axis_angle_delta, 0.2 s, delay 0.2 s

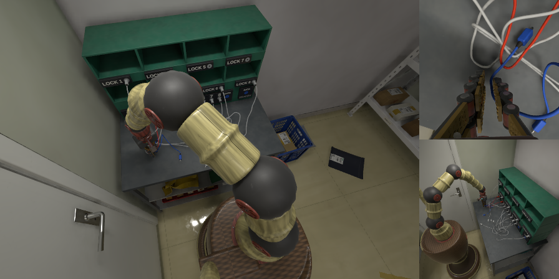R 520 348 848, 5 2 -100, 42 -91 0, 12. Base. Camera 42 179 1697, 48 -13 -87, -26 -97 0

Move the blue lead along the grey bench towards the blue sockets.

position: 1.1 -0.2 4.3; rotation: 0.02 -0.05 -1.00 3.0
base: 0.0 0.0 0.0
